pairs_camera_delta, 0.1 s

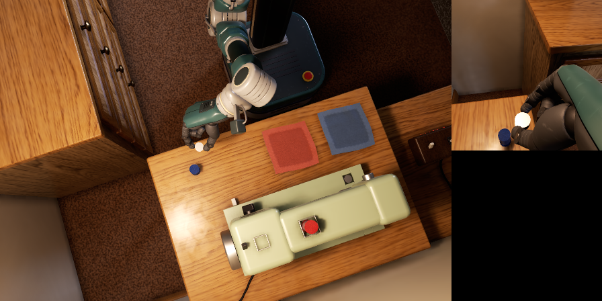R -65 -12 946, -9 65 75, -99 -16 2, 10, tips 15 28 124, 15 62 125, 6 43 72, -10 41 64, -21 39 58. Camera 1120, -1 -15 -99

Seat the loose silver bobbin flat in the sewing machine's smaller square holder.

position x=+26 y=+15 z=-43 rotation rx=+0.1 ry=+0.0 rz=-0.5 grip=-2 thumb thumb_x=+0 thumb_y=+1 thumb_z=+0 index index_x=+0 index_y=-1 index_z=+0 middle middle_x=+0 middle_y=+0 middle_z=+0 ring ring_x=+0 ring_y=+0 ring_z=+0 little little_x=-1 little_y=+0 little_z=+1
